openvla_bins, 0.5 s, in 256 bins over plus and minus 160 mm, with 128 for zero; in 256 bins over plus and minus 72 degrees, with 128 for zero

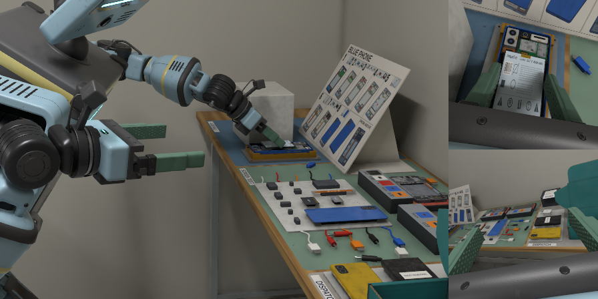R -68 -7 1038, 86 -6 50, 49 33 -81, 110. L 141 -27 2004, 74 59 32, 19 28 -94, 57. Base. Camera 585, 1 -96 -28

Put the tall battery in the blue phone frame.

128 128 128 128 128 128 255 128 130 128 128 128 128 167 128 128 128
